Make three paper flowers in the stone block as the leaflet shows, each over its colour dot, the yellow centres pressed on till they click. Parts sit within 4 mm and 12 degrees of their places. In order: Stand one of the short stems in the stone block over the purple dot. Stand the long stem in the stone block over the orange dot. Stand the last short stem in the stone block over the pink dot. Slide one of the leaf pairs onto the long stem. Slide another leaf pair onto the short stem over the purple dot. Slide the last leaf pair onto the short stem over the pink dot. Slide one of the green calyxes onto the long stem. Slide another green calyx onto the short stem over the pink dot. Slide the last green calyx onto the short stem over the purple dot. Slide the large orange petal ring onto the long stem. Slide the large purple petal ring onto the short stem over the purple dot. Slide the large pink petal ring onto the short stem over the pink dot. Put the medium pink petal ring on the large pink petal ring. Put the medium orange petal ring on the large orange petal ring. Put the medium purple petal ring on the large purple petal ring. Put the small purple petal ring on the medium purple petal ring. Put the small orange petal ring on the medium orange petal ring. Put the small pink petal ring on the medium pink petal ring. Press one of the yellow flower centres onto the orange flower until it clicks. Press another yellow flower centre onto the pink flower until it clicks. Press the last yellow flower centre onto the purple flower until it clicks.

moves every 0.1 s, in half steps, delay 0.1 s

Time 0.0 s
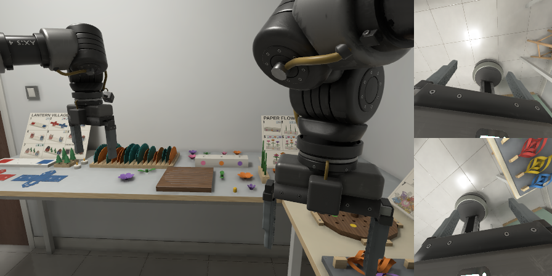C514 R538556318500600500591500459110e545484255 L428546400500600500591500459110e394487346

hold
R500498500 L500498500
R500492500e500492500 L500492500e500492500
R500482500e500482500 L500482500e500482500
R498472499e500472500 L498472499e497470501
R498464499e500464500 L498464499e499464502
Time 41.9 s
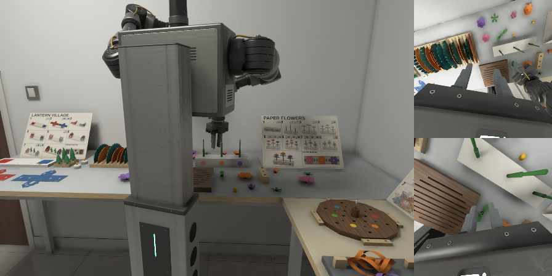C514 R512585544493599509580500561026e572491540 L472517591500600500586500449040e414426569

R530564418509532505500 L546604512501520498500
R529562432507530504500 L547604510500520500500e551580540
R525552452507524504500 L548604509502520501500e553584537
R516542472505516503500 L545604509503520499500e555580529
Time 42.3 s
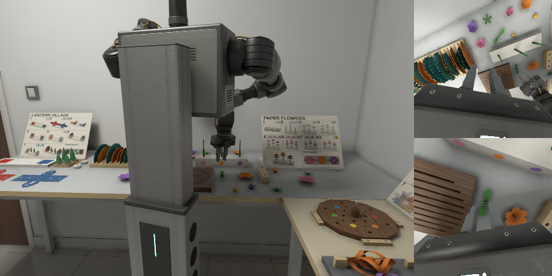C514 R518597529492598517591500542026e578505535 L481537593500600499578500437029e425440577

R507528488502508501500 L544604507501520498500e558574519
R502516497500504500500 L545606505501520498500e559574513
R500506500500502500500 L546604503501520498500e562576507
R500502500 L547604501501520498500
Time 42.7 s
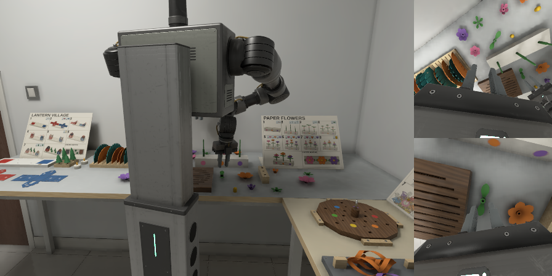C514 R520602526492598519593500537026e580512532 L490558594500600500569500427029e436456581

L547602499500520500500e554594503
L545604498500520500500e552596497
L543606497501520498500e554588489
L540604497503518499500e551590483
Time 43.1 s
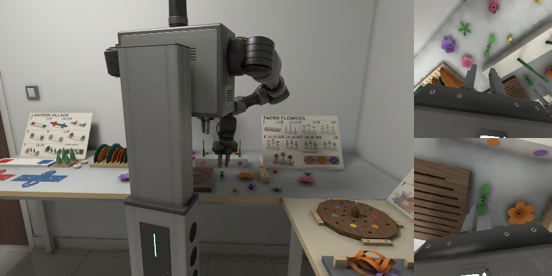C514 R520603526492598519593500536026e580512532 L499579594500600499558499419029e448473582

L531598497503514499500e539592483
L523586497
L513568498
L505546498
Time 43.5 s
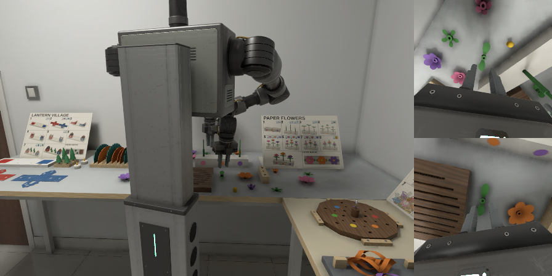C514 R520603526492598519593500536026e580513532 L505598593500600500551500414029e456491578

L500528500
L500514500
hold
hold
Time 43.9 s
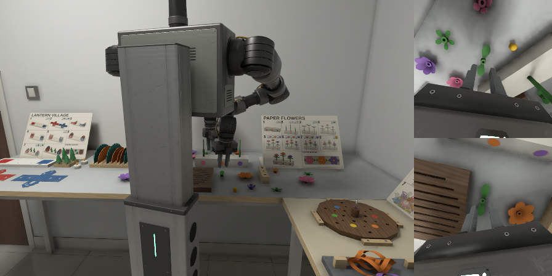C514 R520602526492598519593500536026e580512532 L505603593500600500551500414029e458496577

L500500500
hold
L500500500
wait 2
L500514500
L500528500
L501544498
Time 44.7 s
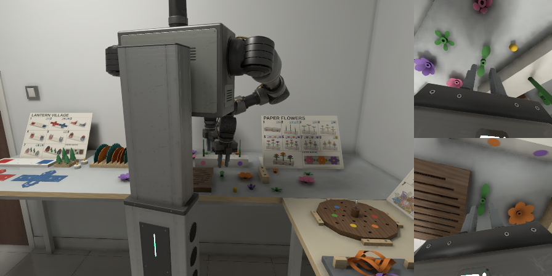C514 R520602526492598519593500536026e580512532 L505605593500600500551500414029e458497577

L503552499
L500546500
L500532500
L500518500
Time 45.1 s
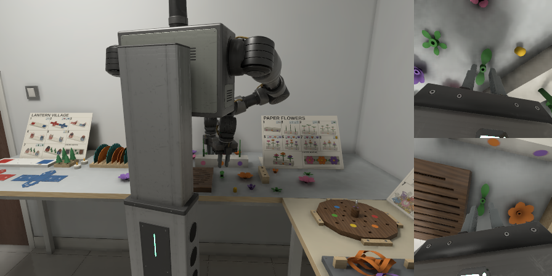C514 R520603526492598519593500536026e580512532 L505614593500600500551500414029e461505573

L500510500
hold
hold
L500500500500500500480
hold
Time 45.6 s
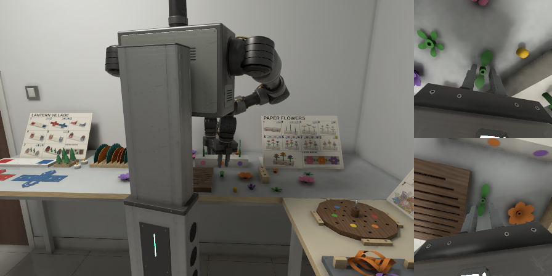C514 R520603526492598519593500536026e580512532 L506616593500600500551500414029e461507572

hold
L498500499
hold
hold
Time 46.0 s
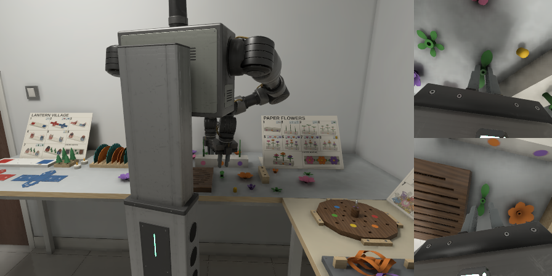C514 R520603526492598519593500536026e580512532 L505616593500600500551500414014e461507572

L500500500500500500504
hold
L500500500
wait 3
L503484504
L504466509500502500500
L510438515500510500500
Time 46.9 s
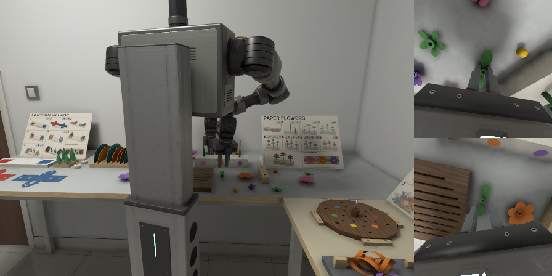C514 R520603526492598519593500536026e580512532 L506614594500600500551500414014e461507573

L515420513500518500500
L521404507500526500500
L526402494497534501500
L533404475497538501500
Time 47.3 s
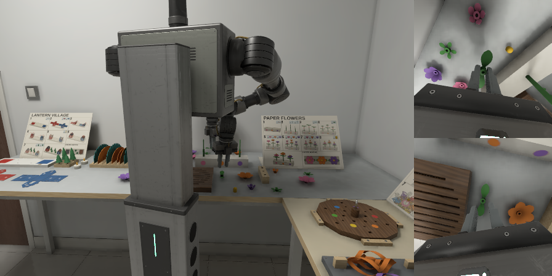C514 R520603527492598519593500536026e580512532 L509598596500600500539500408014e461496576

L535410458498540499500
L531410449500538500500
L528410447500538500500
L525420443499536502500
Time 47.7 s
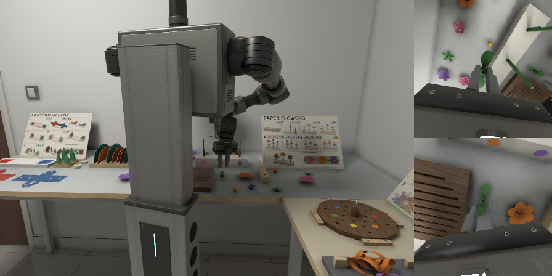C514 R520603526492598519593500536026e580512532 L515580588501600500513500401014e462481576

L524434440497532501500
L523452446497520501500e515456485
L517464457500510500500
L513478468
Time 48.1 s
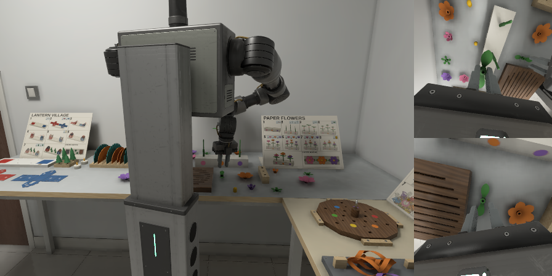C514 R520603526492598519593500536026e580512532 L520567577500600499495499400014e465469574

L509486480
L504492489
L501494494
L502498497
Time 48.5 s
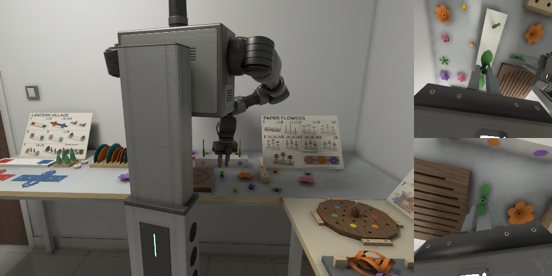C514 R520602526492598519593500536026e580512532 L522565573500600499494499400014e466466572

hold
hold
hold
hold
R499514502 L494504485
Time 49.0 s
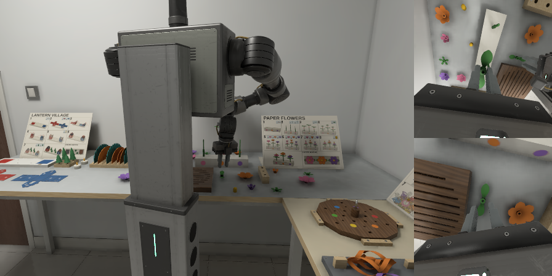C514 R520602526492598519593500536026e580512532 L522565573500600499494499400014e467466572

R497528505 L491510475
R496544507 L493518475497498501500
R495550509 L496522486
R498544508e501528487 L498524495
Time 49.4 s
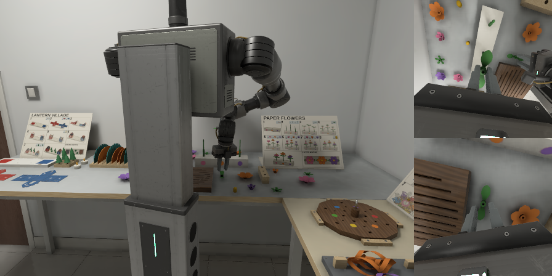C514 R519609528492598519593500537026e580516530 L521567569500600498495498400014e466467572

R499530506 L498524499
R498516503 L498534499
R497508501502500501483 L498546499
L500556500
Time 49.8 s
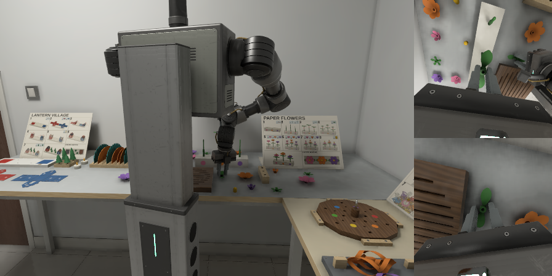C514 R519614529492598519593500537026e580521528 L520573569500600498495498400014e467472573

R500502500 L500558500e512536495
L502546501e510530494
L500528500e504518500
L500512500501500498500
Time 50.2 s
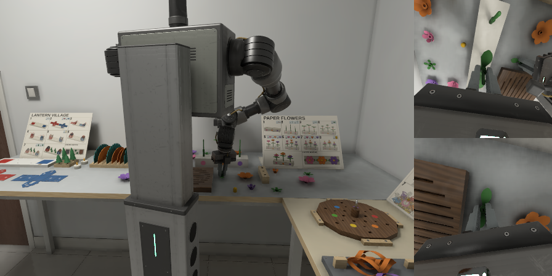C514 R519615529492598520593500537013e581521528 L521583569500600498495498400014e469479572

hold
hold
hold
L500498500500500500514
hold
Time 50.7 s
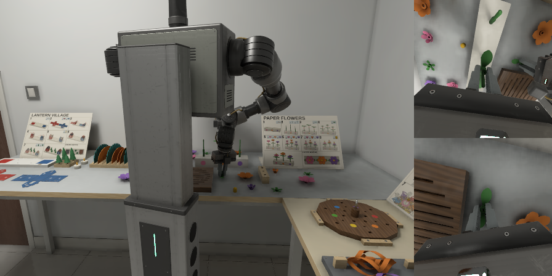C514 R519615529492598520593500537013e581521528 L520584569500600498495498400014e469480572

hold
hold
R500494500 L500490500
R500480500500498500500 L500474500
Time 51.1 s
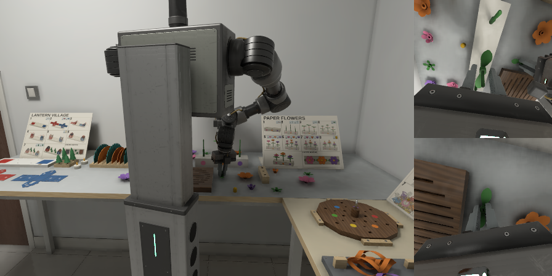C514 R519615529492598520593500537013e581521528 L520584569500600498495498400028e469480572

R502468505500490500500 L500448500
R505462512500478500500 L498424499
R510460519498468499500 L487416495
R512460527500464500500 L471430491500498500500
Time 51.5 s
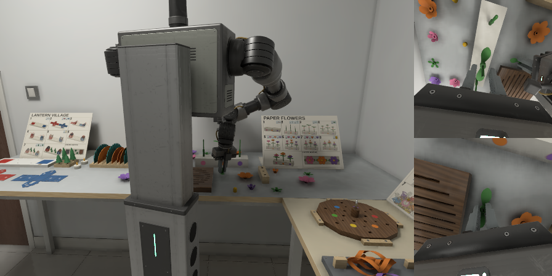C514 R519609530491598519590500543013e582517529 L520575569500600498495498400028e467474573

R515462531500462500500 L445460483500492500500e449462522
R518462533500460500500 L417490476499486497500e430482532
R521462532500460500500 L400516469498480495500e414504539
R522462531500460500500 L392534467499478493500
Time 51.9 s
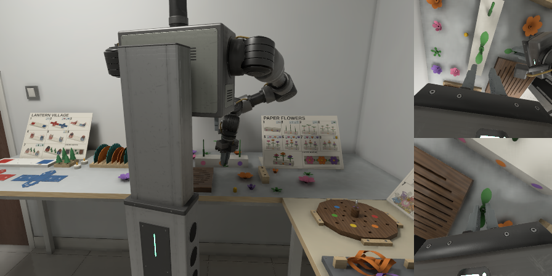C514 R522602535487598516576500565013e588508529 L511565566501600499500499400028e457466577

R523462529500460500500 L393546465501476494500
R525462525500460500500e525450496 L396554465500476496500
R529464526500462500500 L398558466500476496500
R529466526500462500500 L400558465501478494500
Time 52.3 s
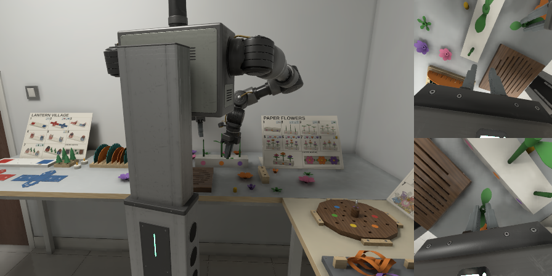C514 R527594541483598512556500583013e594499528 L490574559506600500516499401028e440472584

R528466527500462500500 L400560465501478494500e426558513
R527466529500460500500 L403562464501476494500e429560508
R529466530500460500500 L400560465503476495500
R530468533500460500500 L399556464503476495500e401582497
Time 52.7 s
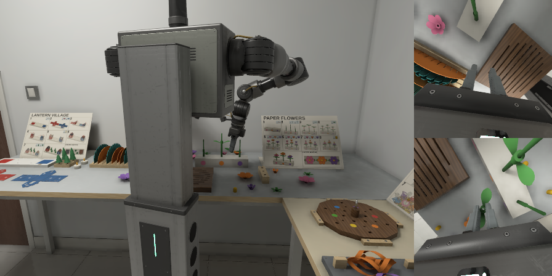C514 R532587546480598507532500595013e598491526 L470586552510599502531499405028e425484587

R530470533500460500500 L393546465503478495500e378586484
R525470533498462499500 L388534471503478495500
R527468534501462498500 L382520477503476495500
R527470534501460498500 L379508483503476495500e315532437
